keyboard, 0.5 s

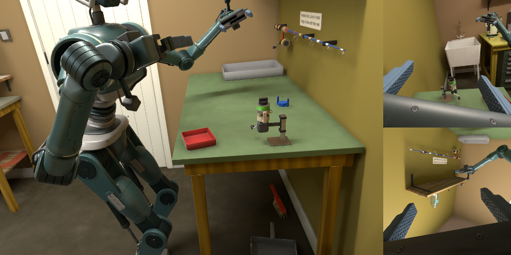R -65 91 629, 54 7 84, -81 32 50, 110. L 182 94 1248, 6 7 -100, -92 39 -3, 110. Base. Camera 503, -4 41 91, 99 10 0

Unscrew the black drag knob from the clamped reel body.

B 15 9 -0.9
